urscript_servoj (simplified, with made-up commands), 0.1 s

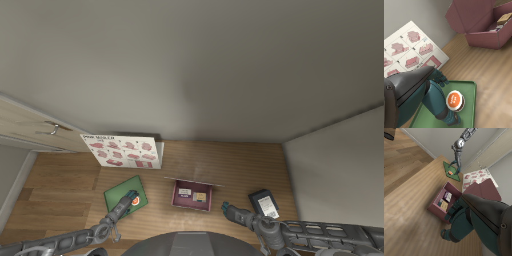R joints 18 79 -111 136 -33 -30 36, 60 -203 174, 12 -10 -99, 19 98 -8, 25, tips 15 27 124, 20 67 125, 4 67 125, -13 68 122. L joints -19 74 -76 102 -83 -39 136, 78 364 53, 2 -1 -100, -92 39 -2, 81, tips 15 1 124, 21 -95 125, 4 -95 125, -12 -96 121. Torso joints 712. Base. Head 0 69. Camera 216 0 950, 36 0 -93, 0 -100 0
right: servoj([0.3191, 1.3843, -1.9309, 2.3748, -0.5793, -0.5177, 0.6329])
right: rq_move(188)
right: set_thumb([0.015, 0.027, 0.124])
right: set_index([0.020, 0.067, 0.125])
right: set_middle([0.004, 0.067, 0.125])
right: set_ring([-0.013, 0.068, 0.122])
left: servoj([-0.3403, 1.2933, -1.3214, 1.7719, -1.4506, -0.6827, 2.3742])
left: rq_move(40)
left: set_thumb([0.015, 0.001, 0.124])
left: set_index([0.021, -0.095, 0.125])
left: set_middle([0.004, -0.095, 0.125])
left: set_ring([-0.012, -0.096, 0.121])
set_torso([0.712])
set_base([0.000, 0.000, 0.0000])
set_head([-0.0017, 1.1996])

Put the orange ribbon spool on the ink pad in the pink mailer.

right: set_index([0.020, 0.066, 0.125])
left: servoj([-0.3378, 1.2801, -1.3205, 1.7588, -1.4490, -0.6793, 2.3714])
left: rq_move(45)
left: set_thumb([0.015, -0.002, 0.124])
left: set_index([0.021, -0.092, 0.125])
left: set_middle([0.004, -0.092, 0.125])
left: set_ring([-0.012, -0.093, 0.121])
set_base([0.000, 0.000, 0.0003])
set_head([-0.0007, 1.1996])
